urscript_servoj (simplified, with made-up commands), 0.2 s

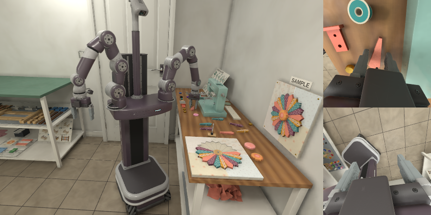R joints 81 -13 25 135 0 32 -48, 92 -393 128, 1 0 -100, -56 -83 0, 94. L joints 98 14 36 111 -1 20 35, 17 490 20, 0 -1 -100, 74 67 -1, 40. Torso joints 614. Base. Camera 1099 -420 576, -81 44 -38, 47 88 3
right: servoj([1.4179, -0.2277, 0.4343, 2.3645, 0.0074, 0.5667, -0.8324])
right: rq_move(0)
left: servoj([1.7089, 0.2446, 0.6261, 1.9298, -0.0110, 0.3463, 0.6108])
left: rq_move(146)
set_torso([0.614])
set_base([0.000, 0.000, 0.0000])

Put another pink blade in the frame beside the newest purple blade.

left: servoj([1.7103, 0.2433, 0.6259, 1.9313, -0.0095, 0.3471, 0.6080])
left: rq_move(190)
